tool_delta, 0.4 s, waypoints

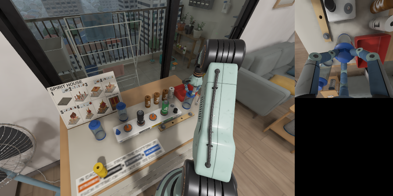R 317 585 639, 0 100 0, 20 0 98, 32, tips 0 -23 146, 22 13 146, -21 12 146. Base. Camera 749, 0 71 70, 100 0 0

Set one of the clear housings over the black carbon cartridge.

R500499453500500500485t500520491i475485486m526484484 B500500500
